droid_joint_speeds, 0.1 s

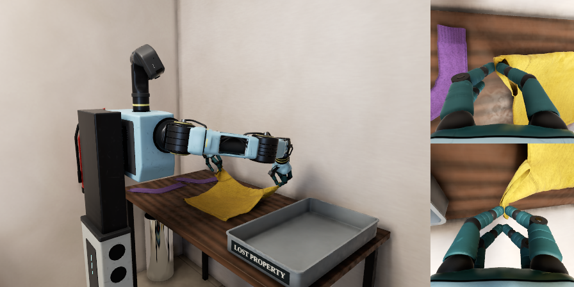R joints 80 37 -88 68 85 -55 -63, 664 -189 127, 39 26 -89, -11 97 23, 0, tips 18 -4 131, 19 11 132, -19 6 132, -19 -5 132. L joints 82 48 -95 79 -92 50 -62, 627 232 113, 38 -26 -89, -10 -97 24, 0, tips 19 -3 129, 19 -18 131, -19 -40 131, -19 37 131. Torso joints 737. Base. Camera -434 -1013 562, 63 75 -18, 77 -64 0

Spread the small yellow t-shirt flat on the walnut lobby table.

[0.03, 0.02, 0.00, 0.04, 0.02, -0.02, 0.02, 1.00, 0.000, 0.000, 0.000, 0.000, 0.000, 0.000, 0.000, 0.000, 0.000, 0.000, 0.000, 0.000, 0.05, 0.00, 0.01, 0.00, 0.04, 0.12, 0.01, 1.00, 0.000, 0.000, 0.000, 0.000, 0.000, 0.000, 0.000, 0.000, 0.000, 0.000, 0.000, 0.000, 0.001, 0.000, 0.000, 0.00]
